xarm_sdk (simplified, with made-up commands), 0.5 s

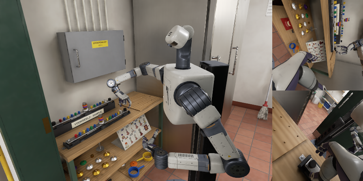R 375 -450 74, 0 0 -100, -91 42 0, 61, tips 14 9 124, 24 86 125, 5 84 125, -10 40 63, -22 39 57. L 215 -46 53, -29 -92 26, -64 38 66, 96, tips 15 12 123, 21 -106 124, 4 -106 125, -13 -107 122, -28 -104 102. Base. Camera 330 808 662, -4 -94 -34, -100 6 -4
right.set_servo_cartesian([375.2, -449.6, 73.9, 179.9, 0.1, -115.1])
right.set_gripper_position(542)
right.move_thumb(13.7, 9.0, 124.5)
right.move_index(23.9, 86.1, 125.3)
right.move_middle(5.4, 84.4, 125.5)
right.move_ring(-9.9, 40.2, 62.5)
right.move_little(-21.6, 39.0, 56.9)
left.set_servo_cartesian([215.4, -45.9, 52.9, 68.9, -44.7, -2.1])
left.set_gripper_position(850)
left.move_thumb(15.0, 12.0, 123.1)
left.move_index(21.1, -105.7, 124.2)
left.move_middle(4.0, -106.2, 125.3)
left.move_ring(-12.6, -106.9, 121.5)
left.move_little(-28.1, -104.4, 102.2)
base.move(0.0, 0.0, 0.0)

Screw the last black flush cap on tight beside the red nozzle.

right.set_servo_cartesian([375.0, -449.7, 99.9, 179.9, 0.1, -114.6])
right.set_gripper_position(533)
right.move_thumb(14.0, 9.2, 124.8)
right.move_index(23.4, 84.0, 125.4)
right.move_middle(6.1, 84.3, 125.6)
right.move_ring(-9.9, 40.2, 65.5)
right.move_little(-21.0, 39.1, 59.8)
left.set_servo_cartesian([215.4, -45.7, 53.2, 69.0, -44.7, -2.1])
base.move(-0.1, 0.0, 0.0)
